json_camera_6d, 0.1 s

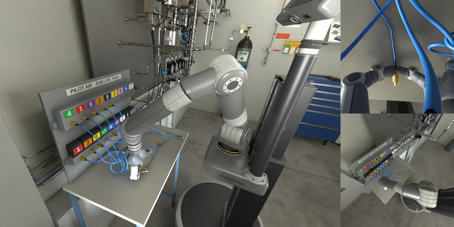R -157 285 766, -1 82 57, 9 -57 82, 0, tips 0 -15 158, 30 118 163, 0 7 160, -30 120 161. Camera 1353, 6 -89 -45
{"arm": {"position": [-0.157, 0.285, 0.766], "rotation": [-0.996, -0.060, 0.068, 0.090, -0.565, 0.820], "gripper": 0.000, "thumb": [0.000, -0.015, 0.158], "index": [0.030, 0.118, 0.163], "middle": [0.000, 0.007, 0.160], "ring": [-0.030, 0.120, 0.161]}}

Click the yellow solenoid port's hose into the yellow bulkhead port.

{"arm": {"position": [-0.156, 0.272, 0.760], "rotation": [-0.996, -0.059, 0.068, 0.089, -0.566, 0.820], "gripper": 0.000, "thumb": [0.000, -0.011, 0.156], "index": [0.030, 0.117, 0.163], "middle": [0.000, 0.000, 0.156], "ring": [-0.030, 0.113, 0.166]}}
